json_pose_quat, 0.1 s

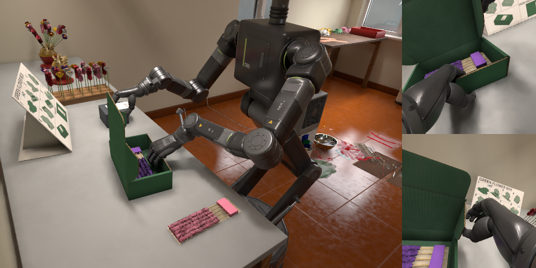R 569 -142 935, 44 24 -86, 88 -30 37, 24, tips 17 28 124, 21 66 125, 4 66 125, -13 67 121, -27 69 109. L 454 -27 781, 12 -32 -94, -99 -4 -11, 18, tips 15 -30 124, 21 -63 126, 4 -63 126, -12 -63 121, -28 -65 109. Base. Camera 732 873 1439, -40 -77 -50, -90 43 6
{"right": {"position": [0.569, -0.142, 0.935], "rotation": [0.042, 0.765, 0.589, 0.257], "gripper": 0.024, "thumb": [0.017, 0.028, 0.124], "index": [0.021, 0.066, 0.125], "middle": [0.004, 0.066, 0.125], "ring": [-0.013, 0.067, 0.121], "little": [-0.027, 0.069, 0.109]}, "left": {"position": [0.454, -0.027, 0.781], "rotation": [0.076, 0.704, -0.689, 0.158], "gripper": 0.018, "thumb": [0.015, -0.030, 0.124], "index": [0.021, -0.063, 0.126], "middle": [0.004, -0.063, 0.126], "ring": [-0.012, -0.063, 0.121], "little": [-0.028, -0.065, 0.109]}, "base": [0.000, 0.000, 0.000]}

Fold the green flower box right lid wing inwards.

{"right": {"position": [0.573, -0.139, 0.936], "rotation": [-0.020, 0.740, 0.616, 0.269], "gripper": 0.051, "thumb": [0.018, 0.010, 0.124], "index": [0.021, 0.077, 0.125], "middle": [0.004, 0.077, 0.125], "ring": [-0.013, 0.078, 0.121], "little": [-0.027, 0.080, 0.109]}, "left": {"position": [0.453, -0.026, 0.774], "rotation": [0.085, 0.705, -0.686, 0.159], "index": [0.021, -0.063, 0.125], "ring": [-0.013, -0.067, 0.123], "little": [-0.027, -0.065, 0.109]}}
